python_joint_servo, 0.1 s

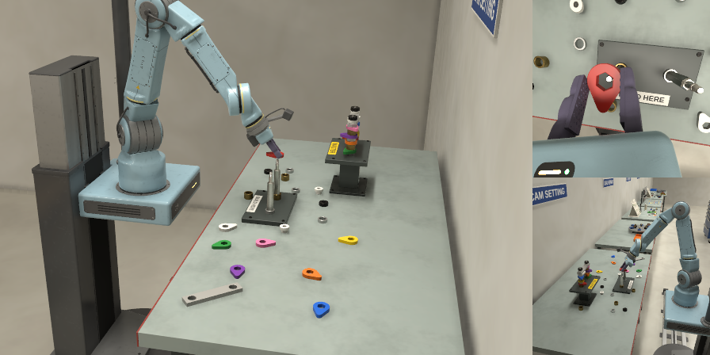R joints 50 15 41 133 55 9 93, 493 -53 162, 55 16 -82, 28 -96 1, 35. Torso joints 510. Base. Camera 790 -1773 783, -17 91 -37, 98 20 2
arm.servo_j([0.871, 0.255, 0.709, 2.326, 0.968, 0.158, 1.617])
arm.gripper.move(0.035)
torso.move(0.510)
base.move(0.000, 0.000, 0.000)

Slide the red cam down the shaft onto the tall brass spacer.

arm.servo_j([0.912, 0.290, 0.764, 2.334, 1.013, 0.111, 1.583])
arm.gripper.move(0.027)
